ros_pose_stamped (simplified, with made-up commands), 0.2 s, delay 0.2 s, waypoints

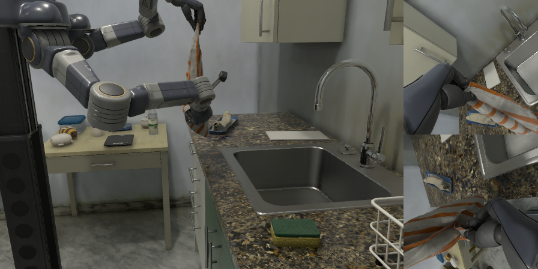R 501 -15 1103, -36 93 -2, 54 20 -82, 0, tips 15 42 124, 22 50 126, 2 47 124, -13 47 122, -28 49 109. L 524 39 1367, 20 20 -96, -98 0 -21, 0, tips 13 -48 124, 22 -52 126, 2 -52 127, -12 -47 121, -28 -49 109. Base. Camera 380 -1194 1334, 12 95 -27, 99 -13 -1
right_pose: {position: {x: 0.5014, y: -0.0145, z: 1.1033}, orientation: {x: -0.629, y: -0.336, z: -0.083, w: 0.697}}
right_gripper: {position: 0.0000}
right_thumb: {thumb_x: 0.0146, thumb_y: 0.0418, thumb_z: 0.1240}
right_index: {index_x: 0.0218, index_y: 0.0502, index_z: 0.1257}
right_middle: {middle_x: 0.0024, middle_y: 0.0467, middle_z: 0.1242}
right_ring: {ring_x: -0.0128, ring_y: 0.0474, ring_z: 0.1218}
right_little: {little_x: -0.0280, little_y: 0.0491, little_z: 0.1093}
left_pose: {position: {x: 0.5238, y: 0.0391, z: 1.3672}, orientation: {x: -0.706, y: 0.693, z: -0.002, w: 0.145}}
left_gripper: {position: 0.0000}
left_thumb: {thumb_x: 0.0130, thumb_y: -0.0479, thumb_z: 0.1241}
left_index: {index_x: 0.0220, index_y: -0.0524, index_z: 0.1263}
left_middle: {middle_x: 0.0025, middle_y: -0.0524, middle_z: 0.1270}
left_ring: {ring_x: -0.0122, ring_y: -0.0467, ring_z: 0.1215}
left_little: {little_x: -0.0279, little_y: -0.0489, little_z: 0.1087}
base: {forward: 0.0000, left: 0.0000, turn_left: 0.000}

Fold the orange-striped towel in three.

right_pose: {position: {x: 0.4973, y: -0.0342, z: 1.1056}, orientation: {x: -0.649, y: -0.382, z: -0.103, w: 0.649}}
right_gripper: {position: 0.0006}
right_thumb: {thumb_x: 0.0199, thumb_y: 0.0738, thumb_z: 0.1067}
right_index: {index_x: 0.0184, index_y: 0.0286, index_z: 0.1151}
right_middle: {middle_x: 0.0045, middle_y: 0.0396, middle_z: 0.1202}
right_little: {little_x: -0.0279, little_y: 0.0491, little_z: 0.1094}
left_pose: {position: {x: 0.5184, y: 0.0563, z: 1.3574}, orientation: {x: -0.705, y: 0.694, z: -0.004, w: 0.145}}
left_thumb: {thumb_x: 0.0200, thumb_y: -0.0814, thumb_z: 0.1053}
left_index: {index_x: 0.0187, index_y: -0.0287, index_z: 0.1148}
left_middle: {middle_x: 0.0045, middle_y: -0.0391, middle_z: 0.1196}
base: {forward: 0.0001, left: 0.0003, turn_left: 0.000}
